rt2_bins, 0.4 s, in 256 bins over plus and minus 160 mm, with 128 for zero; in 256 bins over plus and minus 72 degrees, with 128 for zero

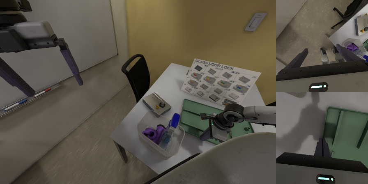R 196 -476 19, 1 0 -100, 66 -75 0, 3. L 465 121 407, 0 0 -100, 0 -100 0, 128. Base. Head -23 43. Camera 146 -32 597, 67 -29 -68, -39 -92 0

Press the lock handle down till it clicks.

0 127 125 128 128 128 128 255 128 128 128 128 128 128 0 128 128 128 128 128
